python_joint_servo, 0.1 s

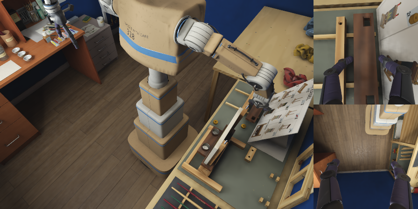R joints 146 26 -114 104 -83 48 69, 337 -231 541, 0 0 -100, 0 100 0, 126, tips 0 -74 146, 0 74 147. L joints 144 113 98 68 -1 1 2, -307 550 43, -50 -5 -87, -10 100 0, 62, tips 0 40 146, 0 -39 147. Torso joints 646. Base. Camera 643 674 1100, -41 -46 -79, -68 73 -6
right.servo_j([2.546, 0.460, -1.995, 1.808, -1.455, 0.840, 1.208])
right.gripper.move(0.126)
right.move_thumb(0.000, -0.074, 0.146)
right.move_index(0.000, 0.074, 0.147)
left.servo_j([2.510, 1.978, 1.717, 1.188, -0.022, 0.024, 0.027])
left.gripper.move(0.062)
left.move_thumb(0.000, 0.040, 0.146)
left.move_index(0.000, -0.039, 0.147)
torso.move(0.646)
base.move(0.000, 0.000, 0.000)

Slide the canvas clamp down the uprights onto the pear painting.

left.servo_j([2.516, 2.000, 1.716, 1.158, -0.025, 0.030, 0.025])
left.gripper.move(0.052)
left.move_thumb(0.000, 0.035, 0.146)
left.move_index(0.000, -0.034, 0.147)
